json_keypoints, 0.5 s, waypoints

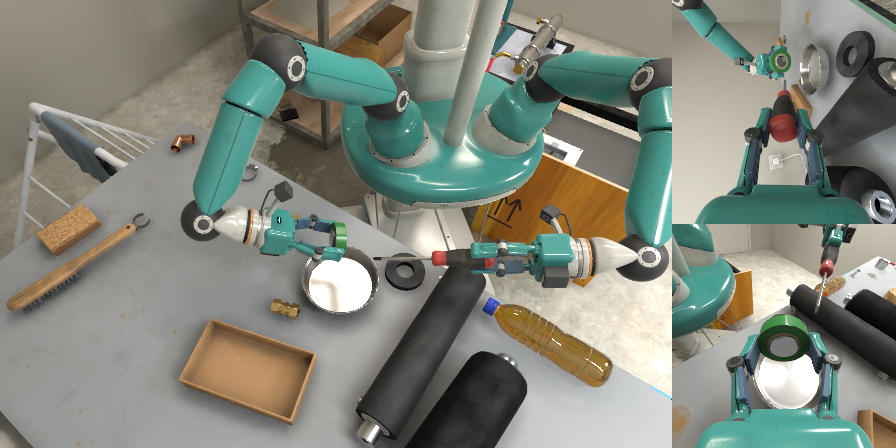R 405 -368 127, 9 93 -36, 98 -1 21, 60. L 510 -138 175, -28 -93 -23, 14 19 -97, 31. Camera 846 -436 814, -57 9 -82, 16 99 0
{"right": {"points": [393.7, -479.6, 169.7, 365.6, -367.6, 118.1, 443.7, -368.6, 135.3]}, "left": {"points": [544.5, -26.0, 201.5, 514.1, -132.9, 149.6, 506.8, -142.7, 199.4]}}

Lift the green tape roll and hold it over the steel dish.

{"right": {"points": [410.3, -464.7, 133.6, 402.2, -340.3, 122.7, 471.0, -355.4, 127.7]}, "left": {"points": [544.4, -26.6, 201.3, 512.1, -136.7, 164.8, 509.0, -140.5, 184.6]}}
